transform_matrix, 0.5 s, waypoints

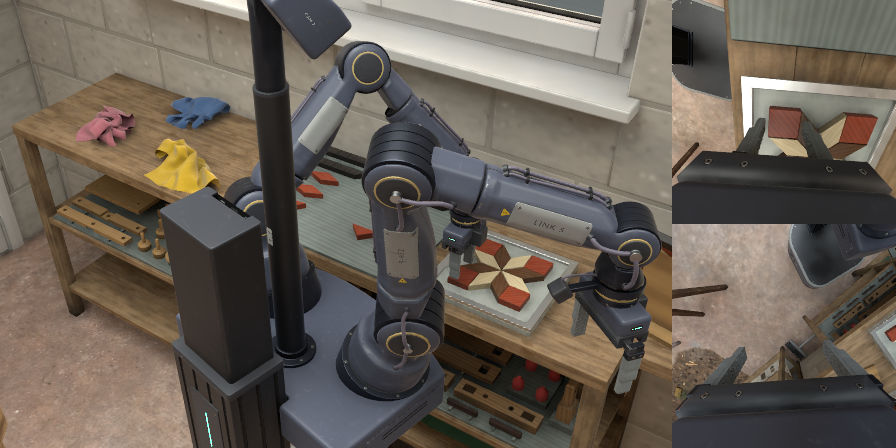R 180 -473 301, -1 0 -100, 44 90 0, 110. L 434 -17 58, 0 0 -100, 98 21 0, 53. Base. Camera -657 -836 1174, 53 60 -60, 73 -68 -3
right matrix: -0.897 0.441 -0.007 0.180 0.441 0.898 0.003 -0.473 0.007 0.000 -1.000 0.301; gripper: 0.110
left matrix: -0.206 0.979 -0.003 0.434 0.979 0.206 0.002 -0.017 0.002 -0.003 -1.000 0.058; gripper: 0.053
base: 0.000 0.000 0.000

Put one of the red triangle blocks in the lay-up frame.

right matrix: -0.897 0.441 -0.007 0.180 0.441 0.898 0.003 -0.472 0.007 0.000 -1.000 0.301
left matrix: -0.221 0.975 -0.001 0.405 0.975 0.221 0.000 0.174 0.001 -0.001 -1.000 0.077; gripper: 0.047
